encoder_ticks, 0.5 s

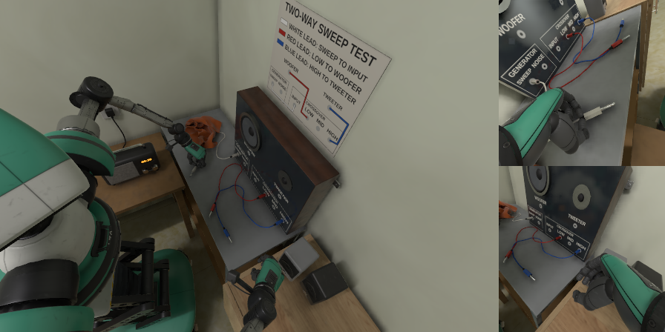R joints -48 147 21 103 -141 -16 -83, 504 -109 159, -13 36 -92, 82 57 11, 19, tips 15 30 124, 21 64 125, 4 64 125, -12 65 122, -28 67 109. L joints 42 95 -81 96 146 -28 -73, 351 452 3, -6 -11 -99, -86 50 0, 0, tips 17 -37 106, 19 -53 107, 7 -43 65, -10 -41 57, -22 -41 52. Torso joints 296. Base. Camera 368 -275 948, 21 58 -79, 97 -23 8
1505,3721,2281,3225,443,1866,1103,19,15,30,124,21,64,125,4,64,125,-12,65,122,-28,67,109,2531,3127,1129,3136,3708,1734,1218,0,17,-37,106,19,-53,107,7,-43,65,-10,-41,57,-22,-41,52,296,0,0,2048

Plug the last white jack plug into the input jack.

1505,3721,2281,3226,443,1867,1103,19,15,29,124,21,64,125,4,63,125,-12,65,122,-28,67,109,2529,3126,1135,3148,3690,1742,1240,0,18,-45,102,21,-45,102,7,-44,63,-11,-42,56,-22,-42,51,296,0,0,2048
